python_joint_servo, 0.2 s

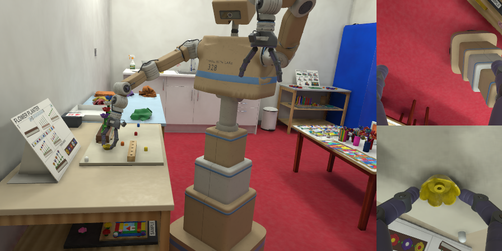R joints 62 24 -83 29 -44 -7 -6, 557 -368 39, 34 3 -94, -8 100 0, 48, tips 0 -32 146, 0 32 147. L joints 145 26 -145 76 -83 51 -151, 417 381 474, 0 0 -100, 0 -100 0, 126, tips 0 75 146, 0 -74 147. Torso joints 590. Base. Camera 1336 860 562, -73 -63 -27, -67 74 5
right.servo_j([1.082, 0.416, -1.446, 0.504, -0.775, -0.115, -0.097])
right.gripper.move(0.048)
right.move_thumb(0.000, -0.032, 0.146)
right.move_index(0.000, 0.032, 0.147)
left.servo_j([2.533, 0.459, -2.526, 1.323, -1.451, 0.885, -2.644])
left.gripper.move(0.126)
left.move_thumb(0.000, 0.075, 0.146)
left.move_index(0.000, -0.074, 0.147)
torso.move(0.590)
base.move(0.000, 0.000, 0.000)

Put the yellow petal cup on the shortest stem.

right.servo_j([1.081, 0.420, -1.445, 0.511, -0.775, -0.118, -0.095])
right.gripper.move(0.046)
right.move_thumb(0.000, -0.031, 0.146)
right.move_index(0.000, 0.031, 0.147)
